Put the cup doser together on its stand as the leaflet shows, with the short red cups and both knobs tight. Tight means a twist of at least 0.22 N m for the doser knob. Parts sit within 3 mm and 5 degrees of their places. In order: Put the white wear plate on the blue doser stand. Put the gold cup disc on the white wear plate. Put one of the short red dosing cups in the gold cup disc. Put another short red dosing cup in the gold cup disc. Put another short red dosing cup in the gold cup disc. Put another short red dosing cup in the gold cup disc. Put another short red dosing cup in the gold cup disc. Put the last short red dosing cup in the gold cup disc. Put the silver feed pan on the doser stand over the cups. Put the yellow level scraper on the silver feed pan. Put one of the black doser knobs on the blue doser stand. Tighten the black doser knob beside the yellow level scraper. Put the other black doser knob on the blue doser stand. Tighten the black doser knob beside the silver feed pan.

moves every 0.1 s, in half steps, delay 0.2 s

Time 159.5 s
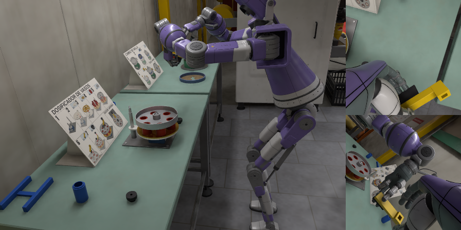C526 R508585663449586499440463429041t515519624i524574626m506575625r490540566e581599725 L498602645563552557545415528035t516479624i524430626m506429625r490457556e518579564

R477530499 L503524500501492493500
R494510501499500502500
hold
R500500500
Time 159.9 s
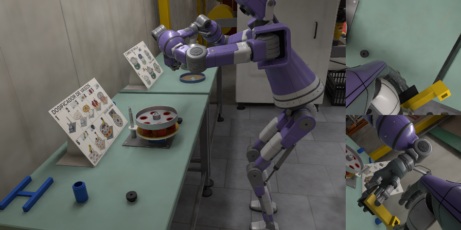C526 R496592658443582501438458433041t515519624i524574626m506575625r490540566e577605721 L497607645562542567529409531035t516479624i524429626m506429625r490457556e519584562

R497504500
R489516501500502500500
R480528499497504500500
R477532499
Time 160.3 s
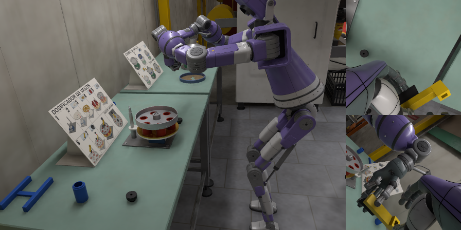C526 R496592658443582501438458433041t515519624i524574626m506575625r490540566e577605721 L497607645561542567529409531035t516479624i524429626m506429625r490457556e519584562

R477532499500502500500
R479532501
R480530502
R489518501
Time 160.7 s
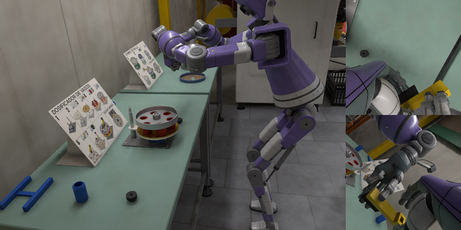C526 R492599658443582501437457435041t515519624i524574626m506575625r490540566e577609719 L497607645561542567529409531035t516479624i524429626m506429625r490457556e519584562

hold
hold
hold
hold
Rt500505500i500493500m500495500
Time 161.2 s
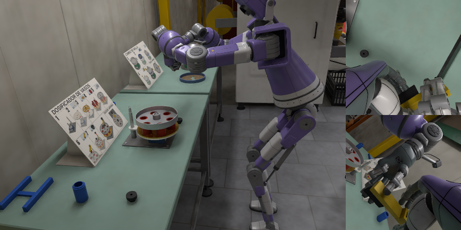C526 R489603658443582501437457435041t515519624i524574626m506575625r490540566e577610718 L497607645561542567529409531035t516479624i524429626m506429625r490457556e519584562

hold
Rt500505500i500493500m500495500
Rt500504500i500493500m500495500
Rt500504500i500493500m500495500
Rt500504500i500493499m500495500
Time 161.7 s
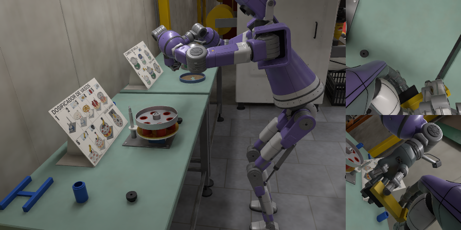C526 R489603658443582501437457435029t515524624i524566626m506569625r490540566e577610718 L497607645561542567529409531035t516479624i524429626m506429625r490457556e519584562

Rt500505500i500493499m500495500
Rt499500500i500498500m500495500
Rm500495500
Rt500500499m500495500
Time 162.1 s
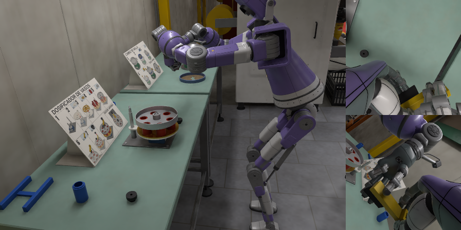C526 R489602658443582501437457435020t515527625i525561626m506563625r490540566e577610718 L497607645561542567529409531035t516479624i524429626m506429625r490457556e519584562

Rm500497500
Rt500508499i499495499m500499499
Rt500514498i499493498m500497498r500500498
Rt501517496i498491497m500495497r500500497
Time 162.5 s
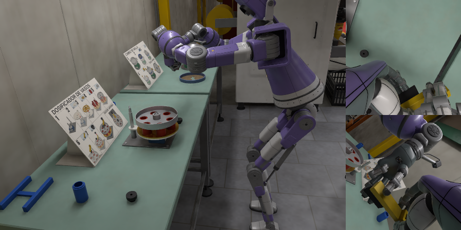C526 R489602658443582501437457435020t515525624i524560626m506559626r490540566e577610718 L497607645561542567529409531035t516479624i524429626m506429625r490457556e519584562

Rt501515496m500494497
Rr500500497
Rr500500497
hold
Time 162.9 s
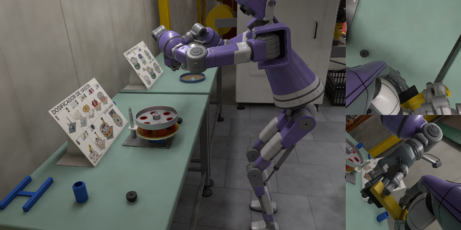C526 R489602658443582501437457435017t515528625i524560626m506560625r490541563e577610718 L498607645561542567529409531035t516479624i524429626m506429625r490457556e519584562

Rr500500497
Lt500494499i499504499m500502499
Lt500499500i500501500m500501500
Rr500501498 Lt500501500i500499500m500499500
Lt500502500i500498500m500498500
Lt500502500i500498500m500497500
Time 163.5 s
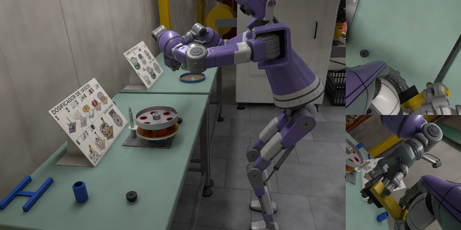C526 R489602658443582501437457435017t515527625i524560626m506560625r490541558e577610718 L497607645561542567529409531036t516480624i524429626m506428625r490457556e519584562

Rr500501499 Lt500503500i500497500m500497500
Lt500508500i500491500m500492500r500501504
Lt500506500r500501505
Lt499504500r500501505
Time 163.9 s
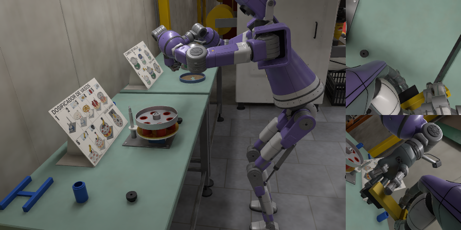C526 R489603658443582501437457435017t515527625i524560626m507560625r490542556e577610718 L497607645561542567529409531043t516483624i524425626m506425625r490457556e519584562

Lm500498500r500501505
Lr500501504
Li499500500r500501504
L490494490
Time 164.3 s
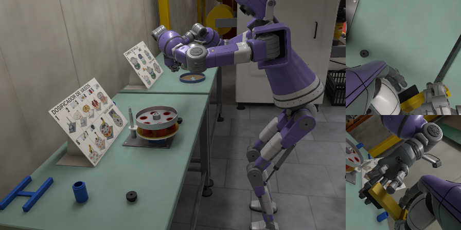C526 R489603658443582501437457435017t515527625i524560626m507560625r490542556e577610718 L497607645561542567529409531055t515488624i524418626m506419625r490459563e519584562

L473482473
R498500499 L462472455502502501500
L462466445503504503500
L476468438505510509500
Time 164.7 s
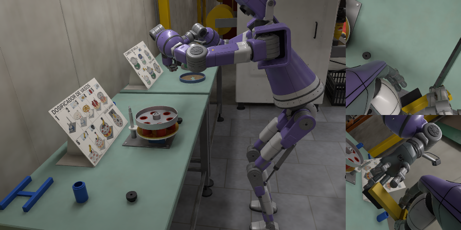C526 R489603658443582501437457435017t515527625i524560626m507560625r490542556e577610718 L494604641561542567529409531055t515488624i523418626m506418625r490459566e519582561

L500472435510518519500
L519476433514526524500e513502425
L525478435515528523500e518504424
L525478438515528523500e520502428
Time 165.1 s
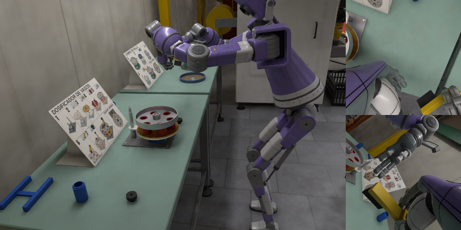C526 R489603658443582501437457435017t515527625i524560626m507560625r490542556e577611718 L490599630563544564537411525055t515488624i523418626m506418625r490459566e519580554

L525478435514528524500
L526476434514528524500
L528476435515526523500
L527478436516528524500
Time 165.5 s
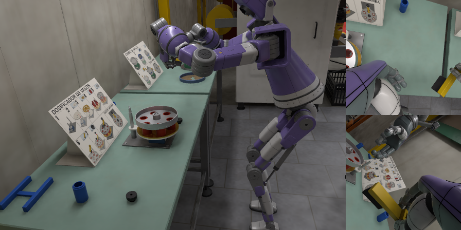C526 R489603658443582501437457435017t515527625i524560626m507560625r490542556e577611718 L496594614567550555557418504055t515488624i523418626m506418625r490459566e523580538

L525478438515528523500
L527478436515528523500
L527478436514526524500
L528478435514528524500
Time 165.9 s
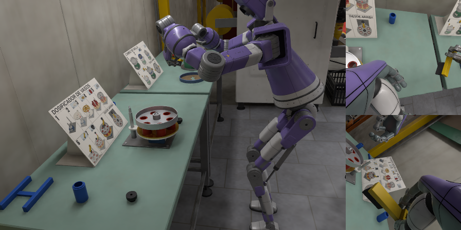C526 R489603658443582501437457435017t515527625i524560626m507560625r490542556e577611718 L502589601568556548569430483055t515488624i523418626m506418625r490459566e530582525

L527476436515528523500
L527476436515528523500
L527476436515528523500
L528478435516528524500
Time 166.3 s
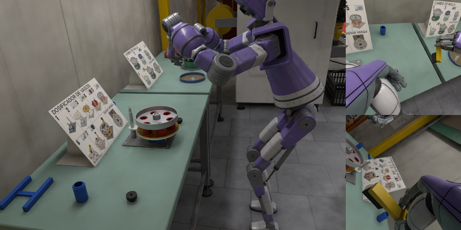C526 R489603658443582501437457435017t515527625i524560626m507560625r490542556e577611718 L507585587566563541575446462055t515488624i523418626m506418625r490459566e538582514

L528478435516528524500
L528478435514526524500
L527476436514526524500e552484462
L527478436514528524500
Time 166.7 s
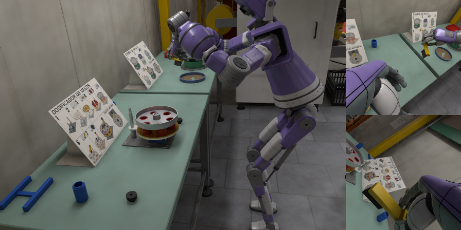C526 R489603658443582501437457435017t515527625i524560626m507560625r490542556e577611718 L512581575562569537574463444055t515488624i523418626m506418625r490459566e548582505

L528476435515528523500
L528478435515528523500
L526480441513526521500
L523482447512522520500
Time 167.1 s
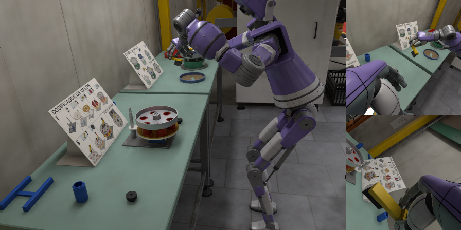C526 R489603658443582501437457435017t515527625i524560626m507560625r490542556e577611718 L518576560555577532566484426055t515488624i523418626m506418625r490459566e559579498

L519486456510518516500
L513490469507514511500
hold
hold
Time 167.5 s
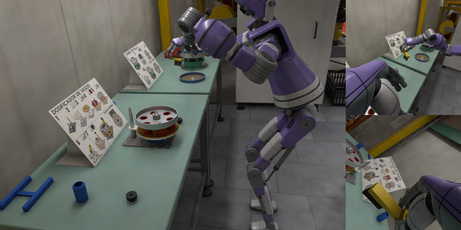C526 R489603658443582501437457435017t515527625i524560626m507560625r490542556e577611718 L523573549549581532555500416055t515488624i523418626m506418625r490459566e568576494

Rt502514496i499492497r499501499 L500500500
hold
B501501500
B503505500
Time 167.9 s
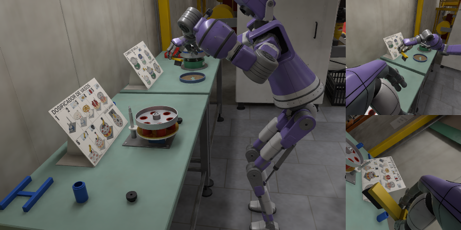C526 R489603658443582501437457435017t515527624i524559626m507560625r490543556e577611718 L523572548549582531553500415055t515488624i523418626m506418625r490459566e568575493

B507509500
B510515500
B514519500
B517524499
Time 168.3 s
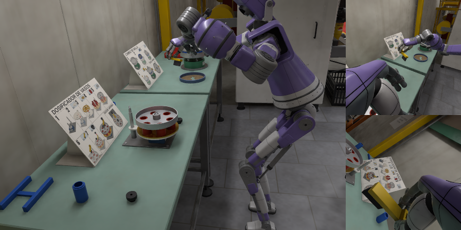C526 R488602657443582501437457435017t515527624i524559626m507560625r489543555e575611716 L522572547549582531553500415055t515488624i523418626m506418625r490459566e567575492

B520528499
B521531500
B524534500
B525536499
